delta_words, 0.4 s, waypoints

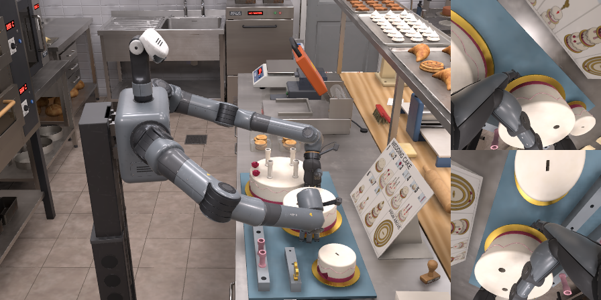R 292 1006 1495, 18 27 95, -5 96 -27, 96, tips 17 -37 106, 32 130 106, 6 130 109, -21 132 103. L 318 1004 1636, -15 26 -95, -5 -97 -26, 96, tips 17 37 106, 32 -129 106, 6 -129 108, -21 -132 102. Base. Camera 1138, -1 45 89, 100 2 0

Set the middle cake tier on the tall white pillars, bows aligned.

R left 1 up 27 away 12 tipaway 2 tipright 1t500500500i499491506m500501499r501489507 L left 5 up 25 near 5 tipnear 2t500500500i499505504m500498500r502515510 B500500500
